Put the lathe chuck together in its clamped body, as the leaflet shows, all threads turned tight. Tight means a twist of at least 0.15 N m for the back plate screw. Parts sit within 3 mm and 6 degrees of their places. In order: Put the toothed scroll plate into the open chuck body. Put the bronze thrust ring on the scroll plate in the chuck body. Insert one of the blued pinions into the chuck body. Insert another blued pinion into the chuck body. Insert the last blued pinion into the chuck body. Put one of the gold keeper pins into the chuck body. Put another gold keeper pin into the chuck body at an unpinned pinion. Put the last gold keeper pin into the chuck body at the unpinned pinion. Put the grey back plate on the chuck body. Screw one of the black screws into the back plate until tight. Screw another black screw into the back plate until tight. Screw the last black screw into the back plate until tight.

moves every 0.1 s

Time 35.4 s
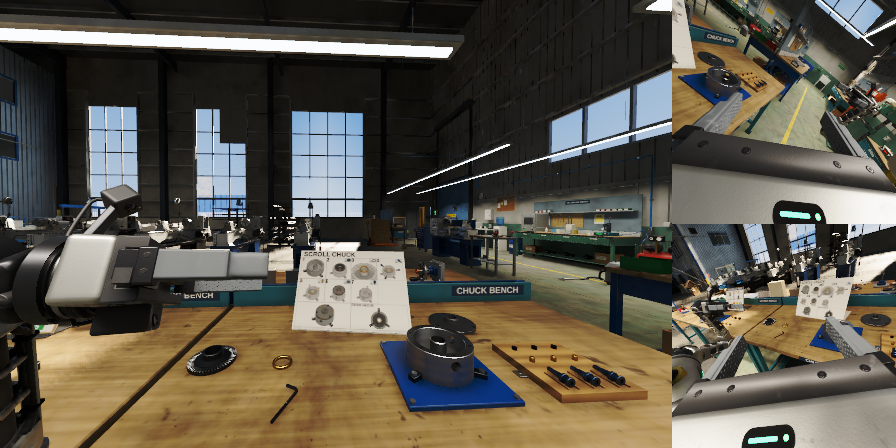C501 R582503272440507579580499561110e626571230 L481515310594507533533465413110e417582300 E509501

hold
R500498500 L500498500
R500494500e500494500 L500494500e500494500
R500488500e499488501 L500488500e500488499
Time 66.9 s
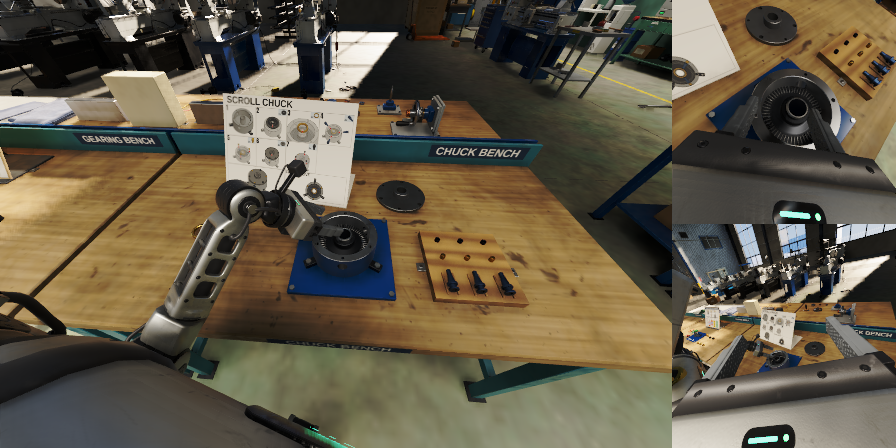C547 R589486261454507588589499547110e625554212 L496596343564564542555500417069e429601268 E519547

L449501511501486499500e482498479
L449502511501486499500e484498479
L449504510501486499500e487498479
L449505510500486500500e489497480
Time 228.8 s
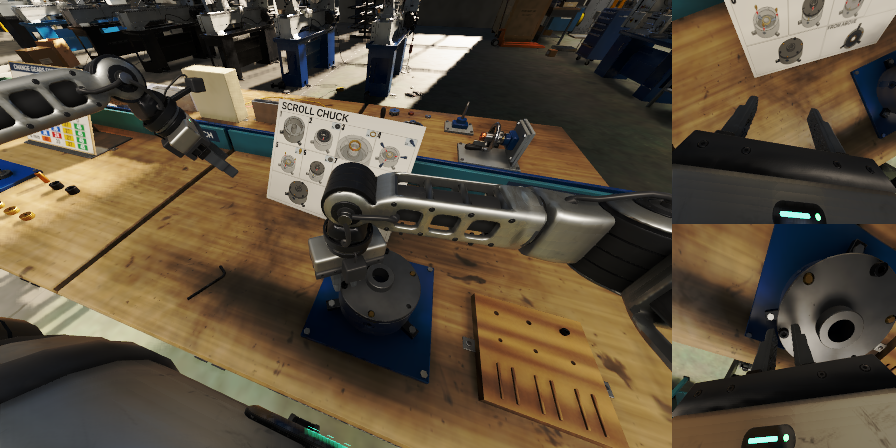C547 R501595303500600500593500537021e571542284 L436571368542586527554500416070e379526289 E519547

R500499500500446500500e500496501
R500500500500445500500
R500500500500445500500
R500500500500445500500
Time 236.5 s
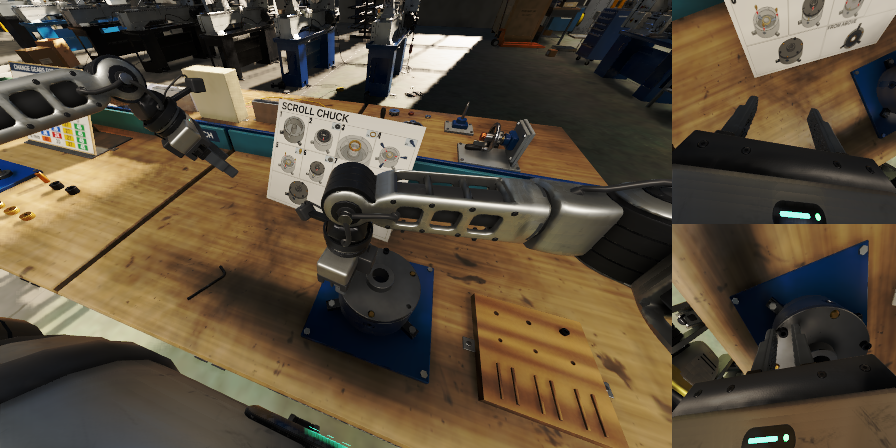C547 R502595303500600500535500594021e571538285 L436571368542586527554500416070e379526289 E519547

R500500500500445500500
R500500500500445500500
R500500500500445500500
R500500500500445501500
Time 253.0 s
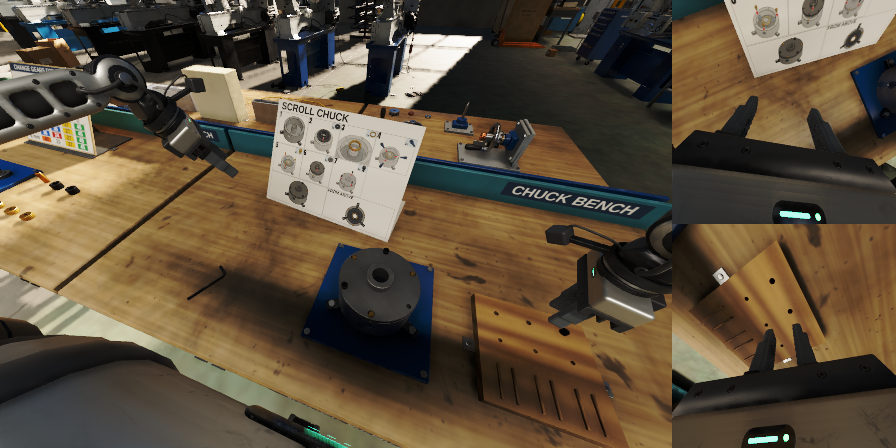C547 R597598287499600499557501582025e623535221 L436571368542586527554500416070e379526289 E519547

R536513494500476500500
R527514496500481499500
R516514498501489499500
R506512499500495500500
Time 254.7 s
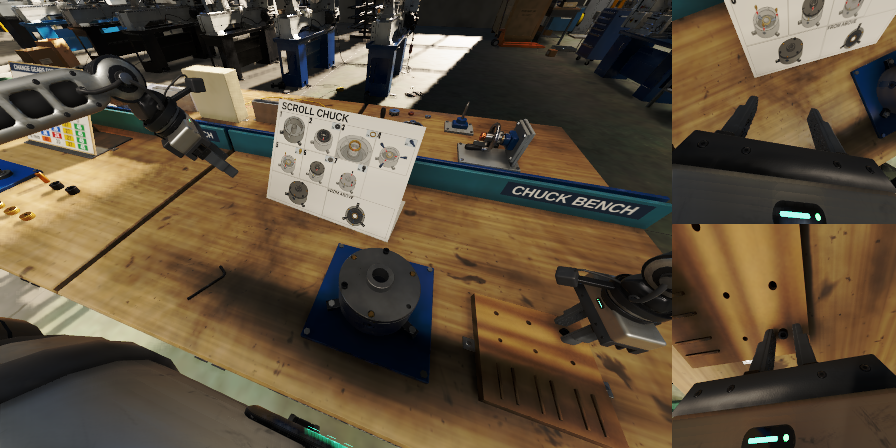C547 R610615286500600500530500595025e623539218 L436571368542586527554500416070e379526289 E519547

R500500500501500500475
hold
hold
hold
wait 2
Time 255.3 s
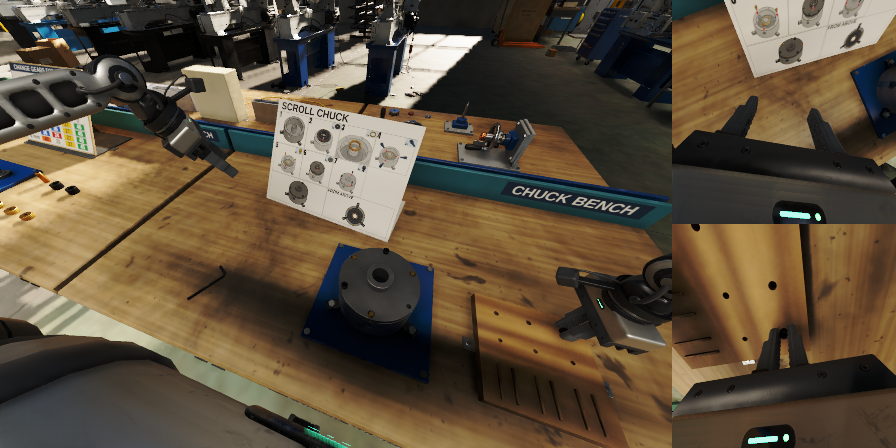C547 R610615286500600501530499595012e623539218 L436571368542586527554500416070e379526289 E519547

R500490500
R498480500500499500500
R490474500500493500500
R480473501499486500500
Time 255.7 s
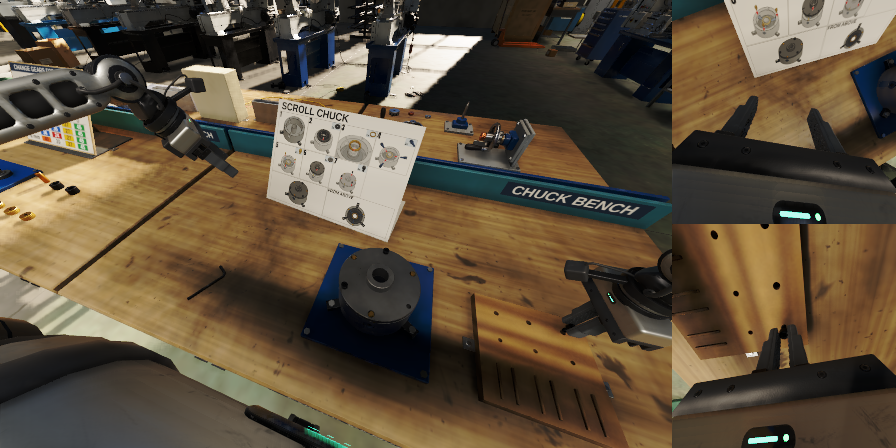C547 R608608286500600501526499597012e623537217 L436571368542586527554500416070e379526289 E519547

R468475502499478500500
R459478504500471500500
R455482504500468500500e498498521
R455486503500468500500e497497524
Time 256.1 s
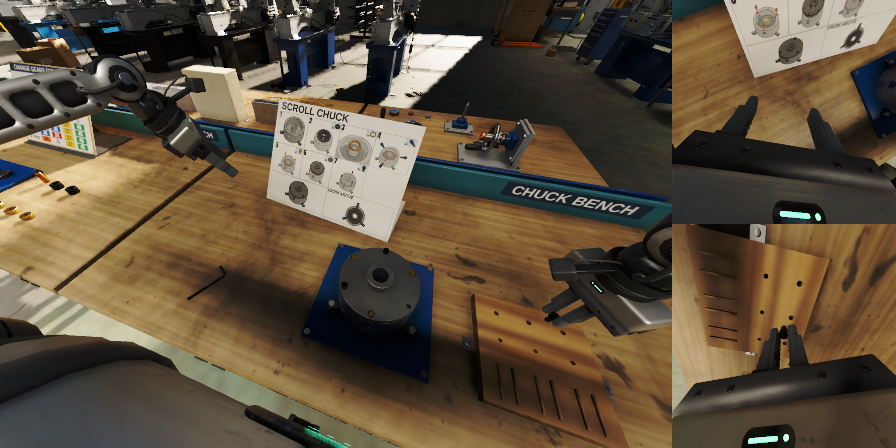C547 R591598287500600501485499599012e623536223 L436571368542586527554500416070e379526289 E519547

R455488503500468500500
R455489503500468501500
R455489504500469501500
R455490504500469500500
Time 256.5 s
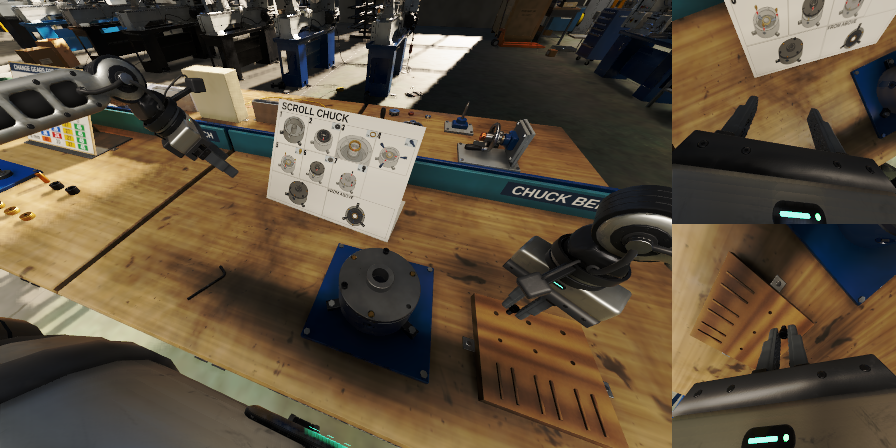C547 R571593289500600501441499580012e620536235 L436571368542586527554500416070e379526289 E519547

R454492503500468500500
R455492503500468500500
R455492504500469500500
R455493503500469501500
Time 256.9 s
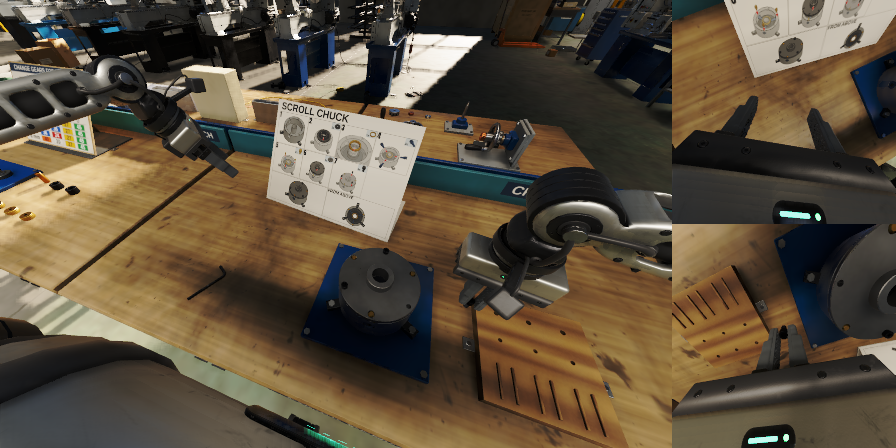C547 R551589291500600501410500543012e612537253 L436571368542587527554500416070e379526289 E519547

R458495503500470501500
R462497503500473500500e475497531
R468500502500478500500e476496526
R475503502500483500500e482501518
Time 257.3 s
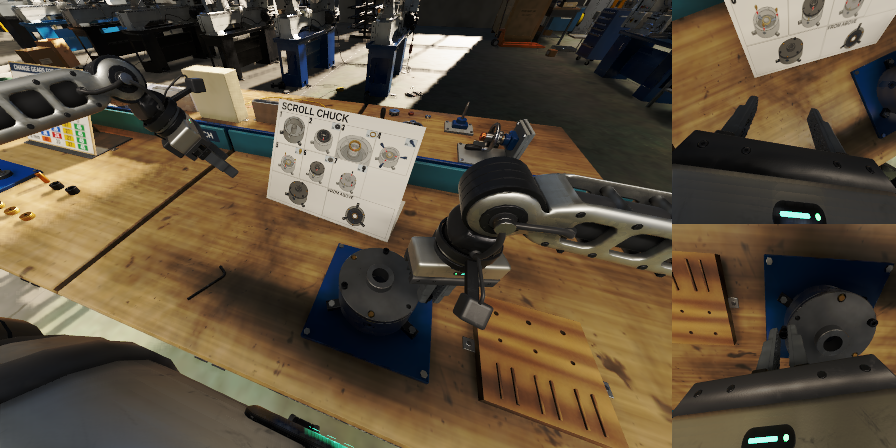C547 R534588293500600500400500503012e602536267 L436571368542586527554500416070e379526289 E519547

R485507501500490501500e489506509
R494510501500496501500e495506503
hold
R500502500500499500500
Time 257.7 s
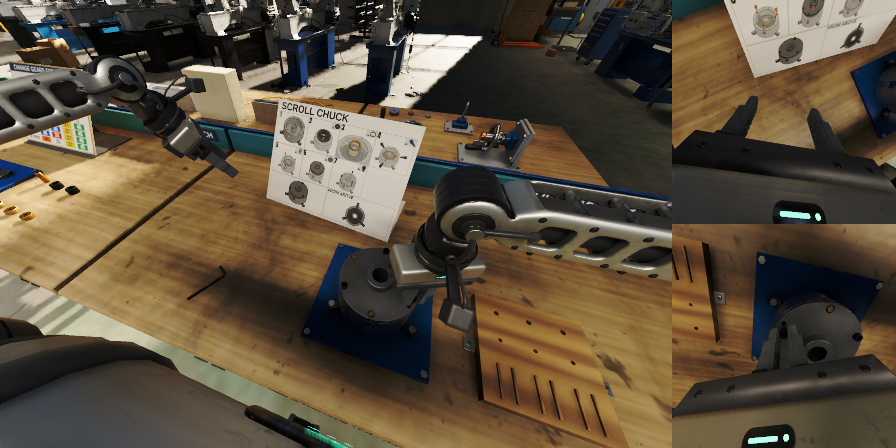C547 R530591293499600500400499493012e599538269 L436571368542587527554500416070e379526289 E519547

hold
hold
hold
R500502499
R500504498500501499500
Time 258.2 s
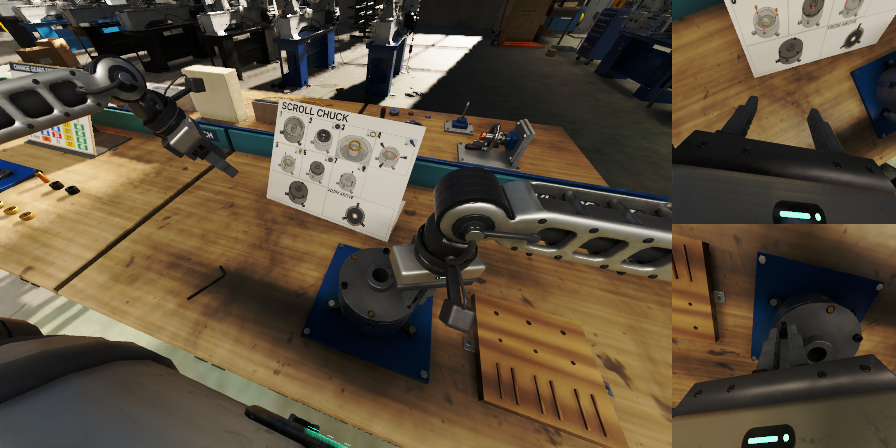C547 R530591293499600500400499492012e599538269 L436571368542586527554500416070e379526289 E519547

R500506499
R500506499
R500505500
R500505500
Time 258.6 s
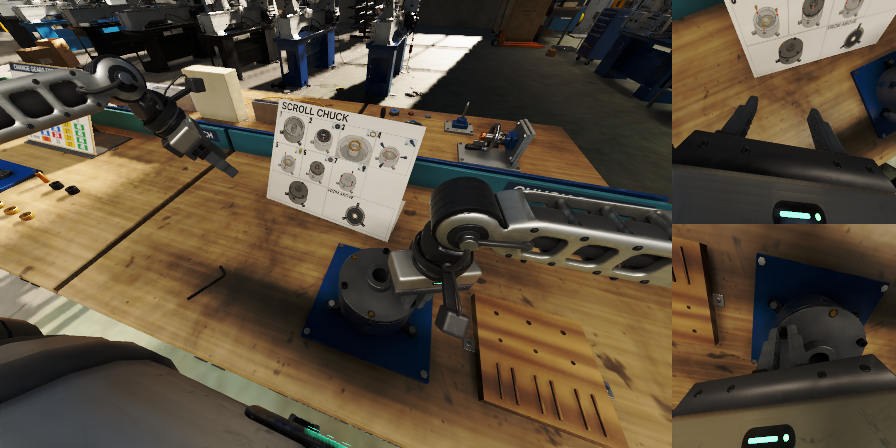C547 R530593293500600500400500493012e599539269 L436571368542586527554500416070e379526289 E519547

R500506500
R500506500
R500504500
R500502500
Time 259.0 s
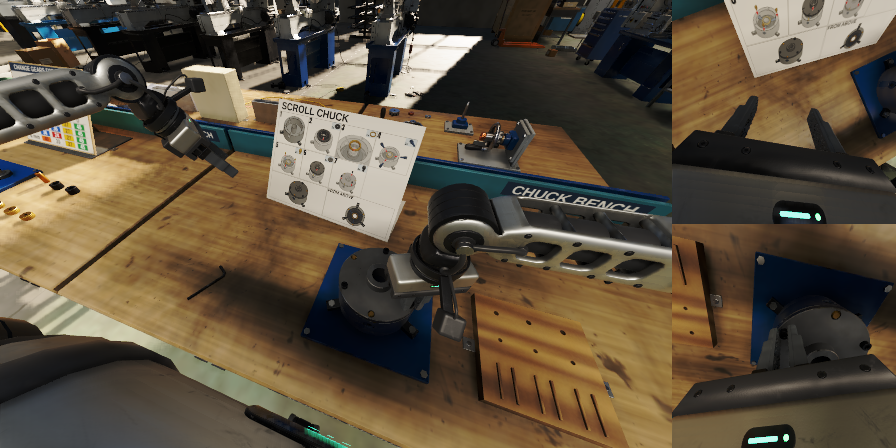C547 R530595293500600500400500493012e599540269 L436571368542586527554500416070e379526289 E519547

hold
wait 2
R500503500500502500500
R500503500500514500500
R500503500500529500500
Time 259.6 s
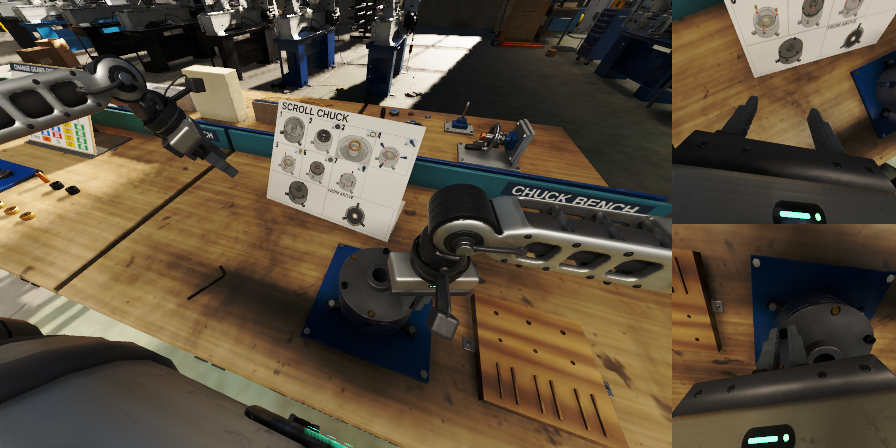C547 R530595293500600500400500508012e599540269 L436571368542586527554500416070e379526289 E519547

R500503500500542500500
R500503500500551500500
R500503500500555500500
R500503500500556500500
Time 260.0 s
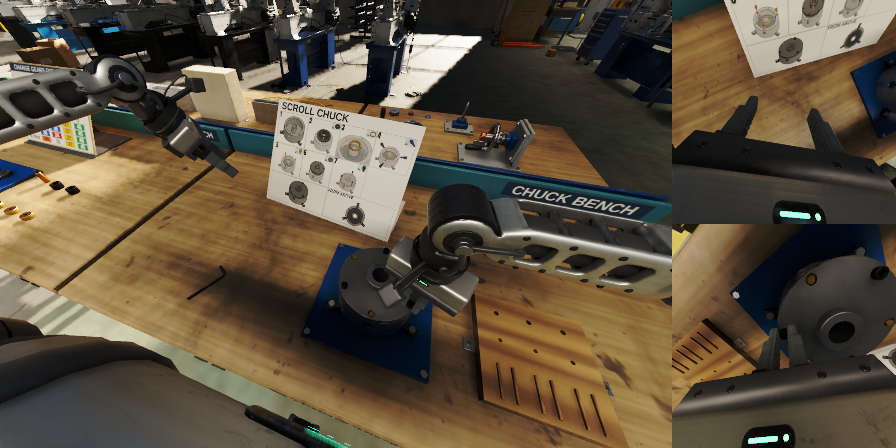C547 R530595293500600500433500574012e598543269 L436571368542586527554500416070e379526289 E519547

R500503500500556500500
R500503500500556500500
R500503500500555500500
R500503499500555500500
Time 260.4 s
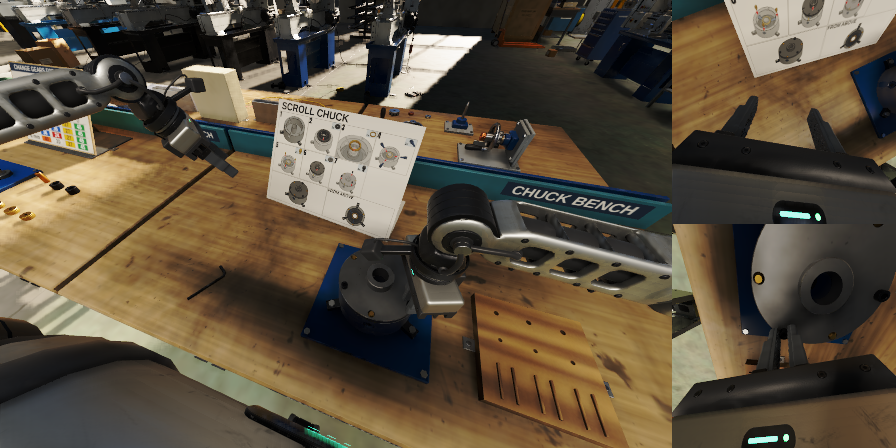C547 R530595293500600500510500599012e598547268 L436571368542586527554500416070e379526289 E519547

R500503499500556500500
R500503499500556500500
R500503499499556500500
R500503499499555500500e499507498
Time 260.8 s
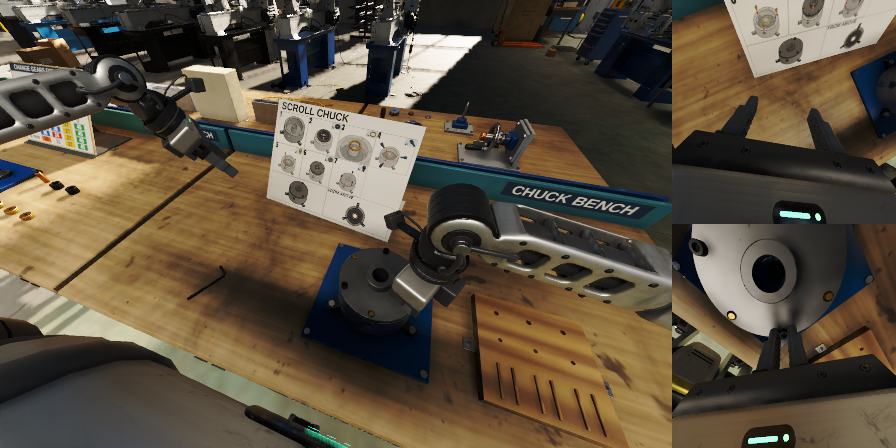C547 R530596293500600500581500559012e597551267 L436571368542586527554500416070e379526289 E519547

R500503499500555500500e501498500
R500503499500556500500
R500502499500556500500e501504498
R500502499499555500500e500497501
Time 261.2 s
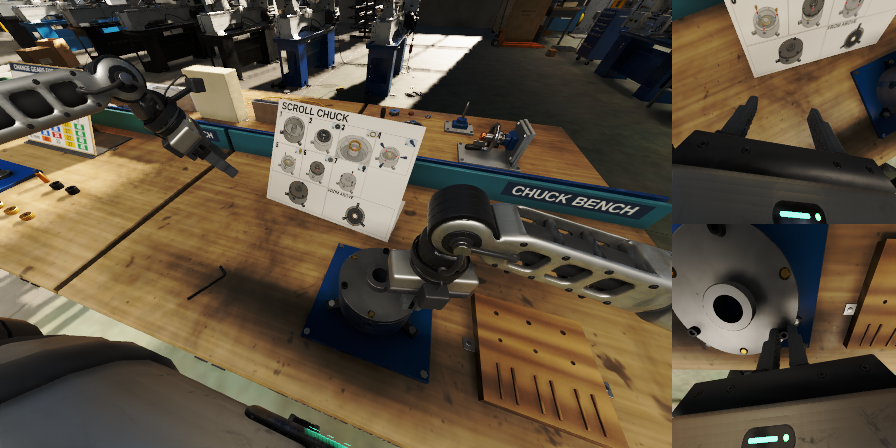C547 R530596293500600500598500480012e597552267 L436571368542586527554500416070e379526289 E519547

R500502499499555500500
R499502499500556500500
R499502499500556500500e501499500
R499502499500554500500
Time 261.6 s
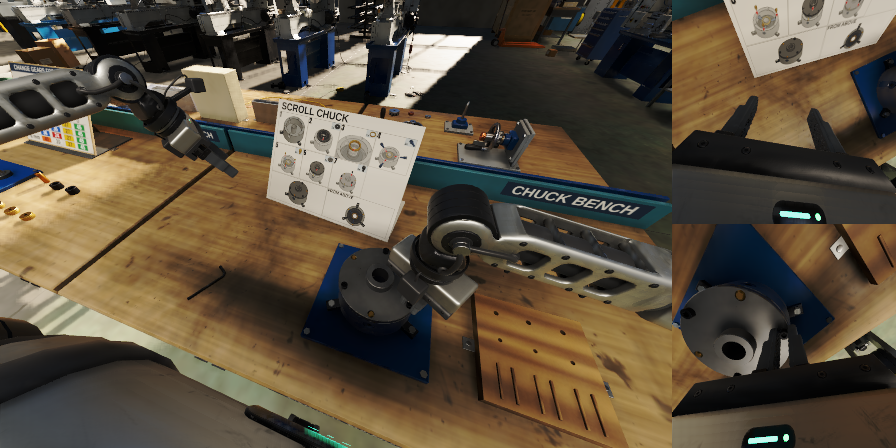C547 R530596293500600500551500414012e597551267 L436571368542586527554500416070e379526289 E519547

R499502499500547500500e500502499
R499502499500537501500
R499502499500521501500
R499502499499507500500
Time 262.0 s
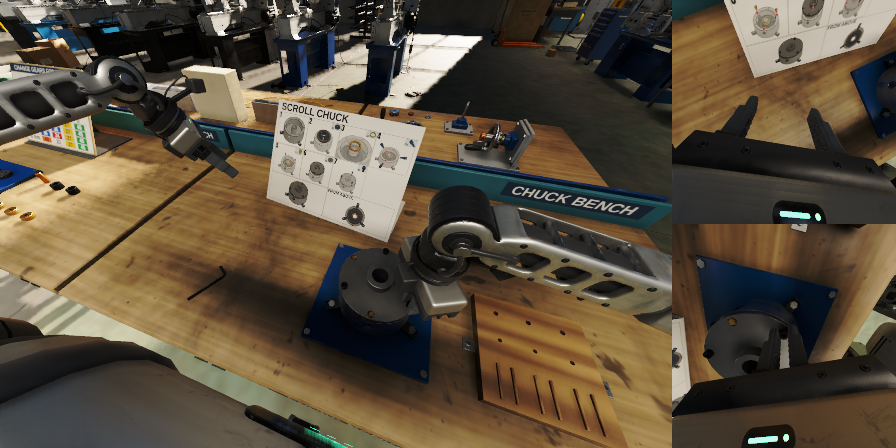C547 R530596293500600501509500400012e597553266 L436571368542586527554500416070e379526289 E519547

hold
hold
R500500500500500500500
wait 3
R500500500500500500510
R500500500500500500509
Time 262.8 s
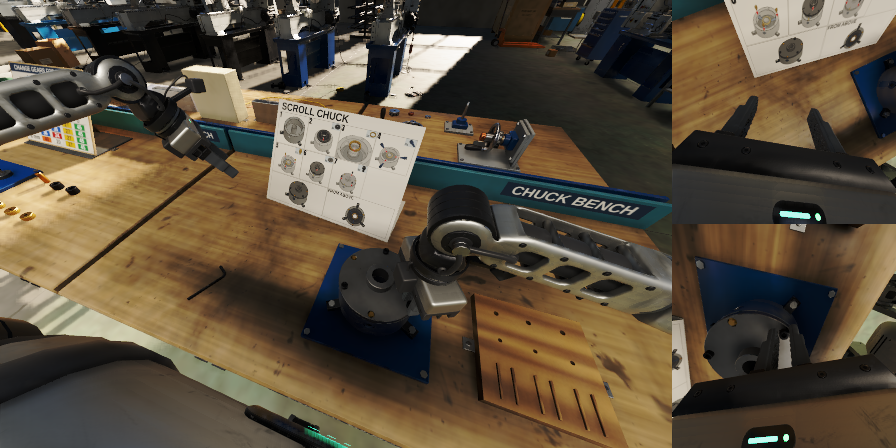C547 R531596293500600500508500400022e596553266 L436571368542586527554500416070e379526289 E519547

hold
hold
R500500500500492500500
R499501500500470500500
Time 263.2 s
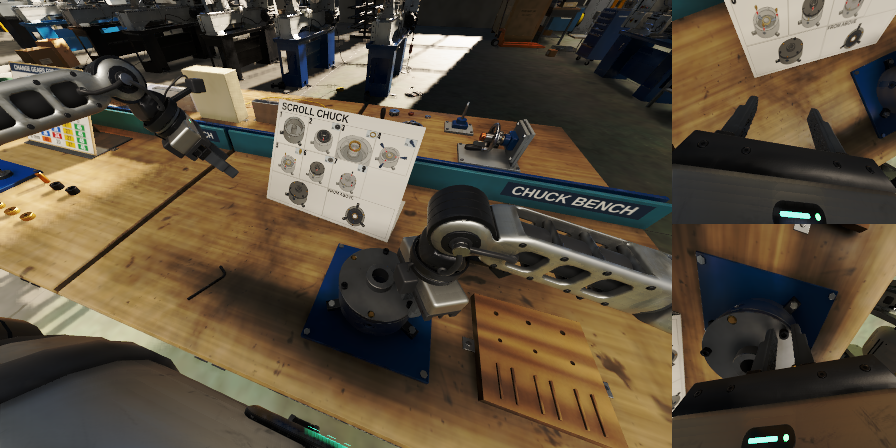C547 R530596293501600500519500402021e597552266 L436571368542586527554500416070e379526289 E519547

R499502499500452500500
R500501499500446501500
R500500500500446500500
R500500500500446500500
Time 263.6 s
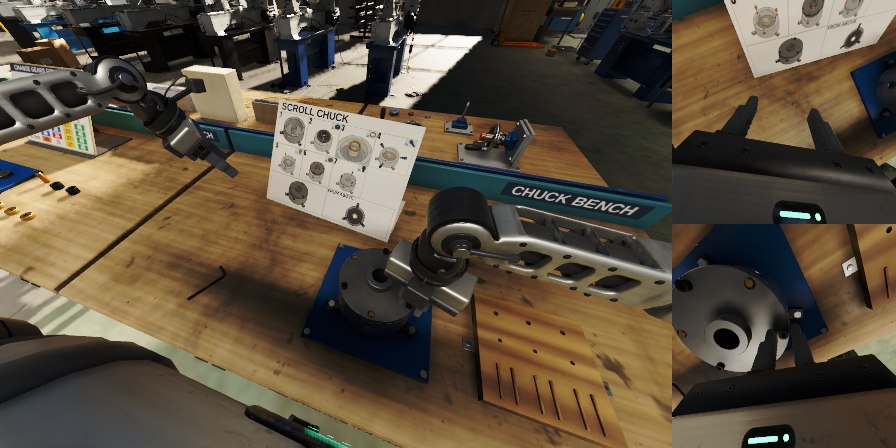C547 R530596293500600500584500446021e597549267 L436571368542586527554500416070e379526289 E519547

R500500500500445500500
R500500500500445500500
R500500500500445500500
R500500500500445500500
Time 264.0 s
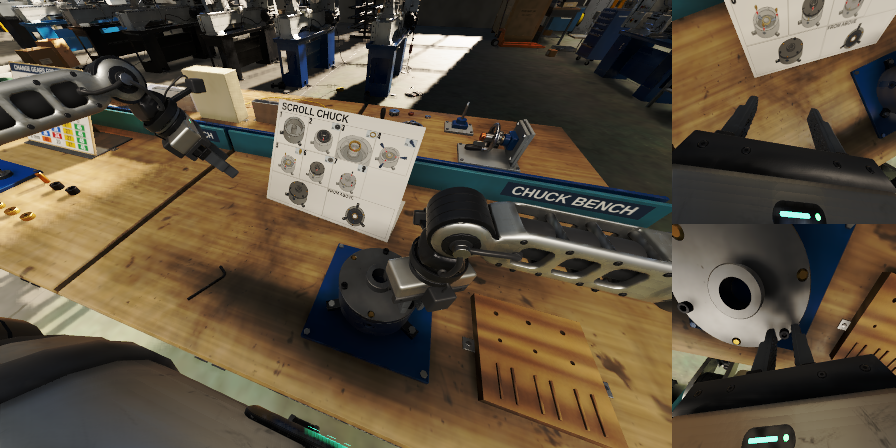C547 R530596293500600500596500527021e598545268 L436571368542586527554500416070e379526289 E519547

R500500500500445500500
R500500500500445500500
R500500500499445500500
R500500500499445500500
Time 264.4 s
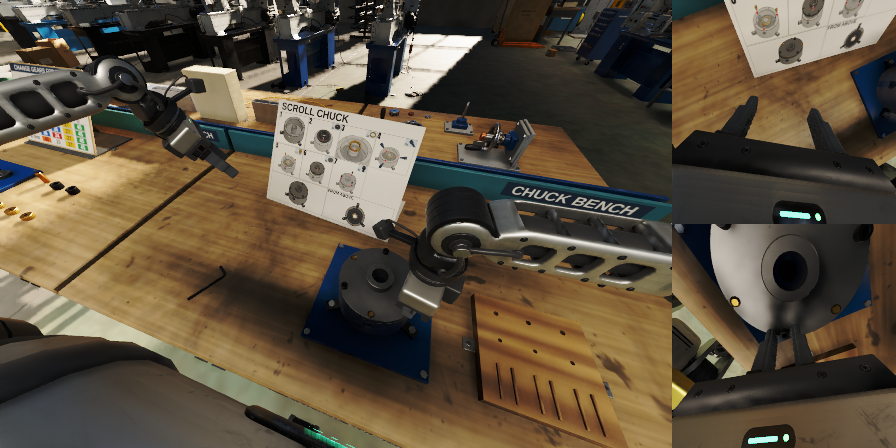C547 R530596293501600500545500589021e598542269 L436571368542586527554500416070e379526289 E519547

R500500500500445501500
R500500500500446501500
R500500500500446500500
R500500500500445500500e500490502
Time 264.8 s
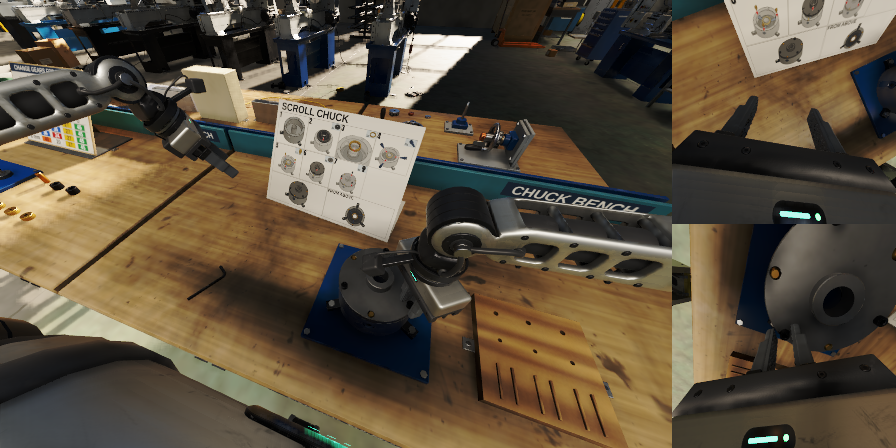C547 R530597292500600500464500593021e598539269 L436571368542586527554500416070e379526289 E519547

R500500500500445500500
R500500500500445500500
R500500500500445500500
R500500501500445500500
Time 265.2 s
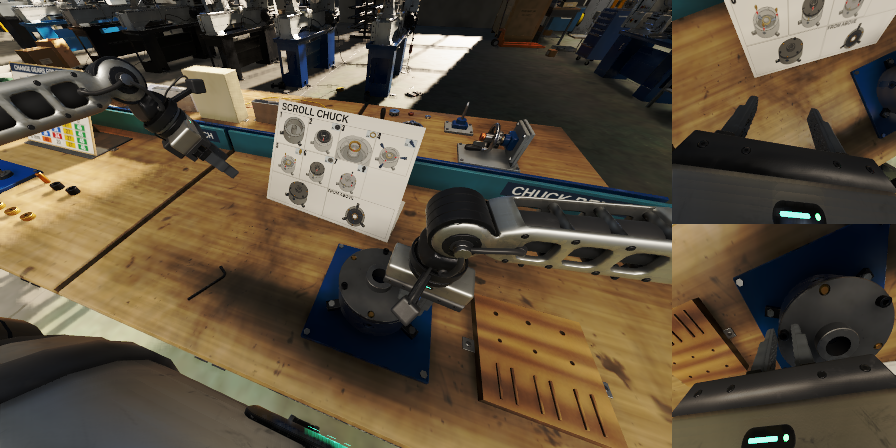C547 R530597293500600500407500536021e598536270 L436571368542586527554500416070e379526289 E519547

R500500500500445500500
R500500500500445500500
R500500500500445500500
R500500500500446500500
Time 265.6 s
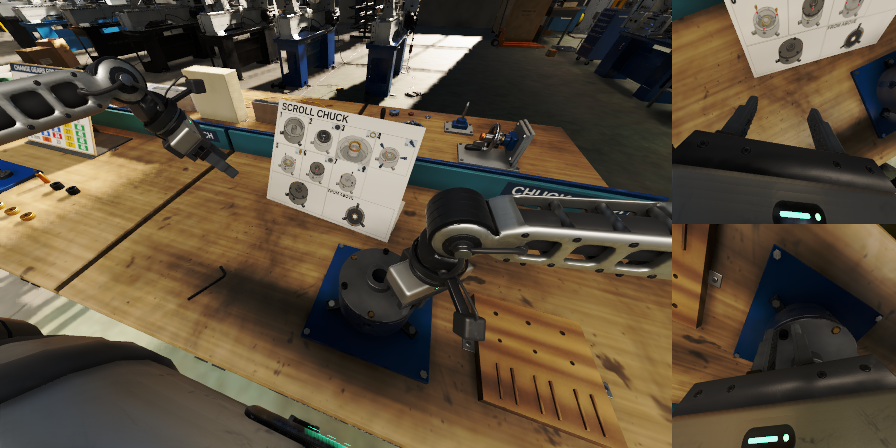C547 R530597293500600500411500455021e598534270 L436571368542586527554500416070e379526289 E519547

R500500500499451500500
R500499500500466500500
R500498501500481500500
R500498500500492500500
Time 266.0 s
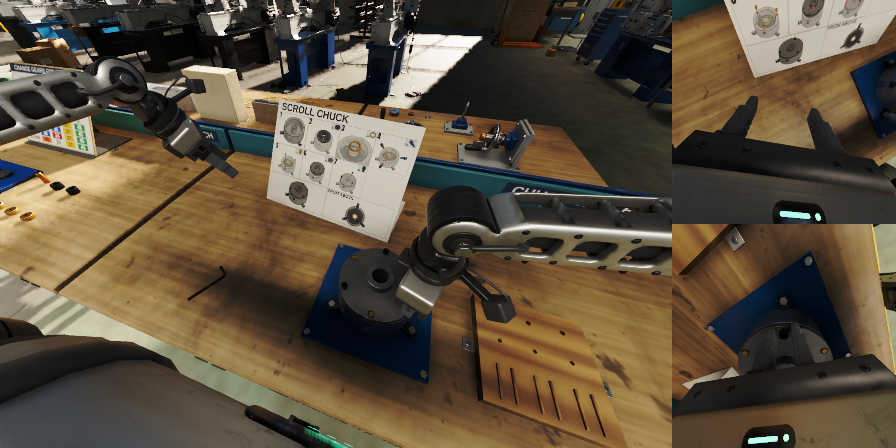C547 R530596293500600500439500421021e598532271 L436571368542586527554500416070e379526289 E519547

R500499500
hold
R500501500500500500479
hold
R500500500
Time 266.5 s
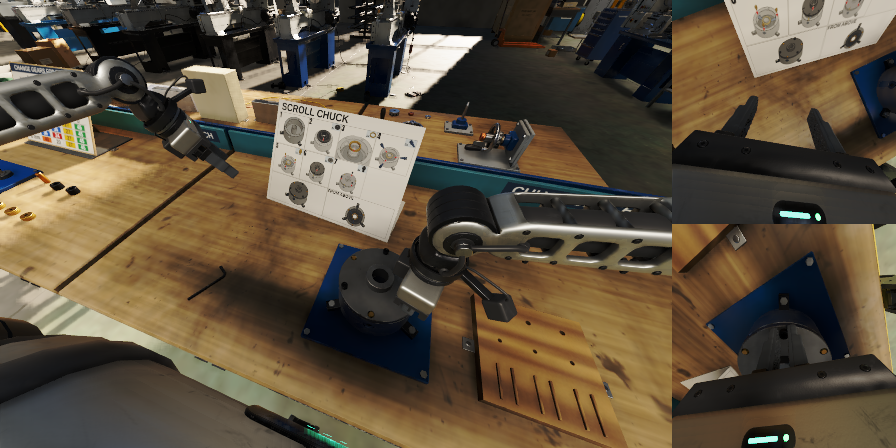C547 R530596293500600500440500420012e598532271 L436571368542586527554500416070e379526289 E519547

hold
R500500500500506500500
R500500500500519500500
R500500500500533500500
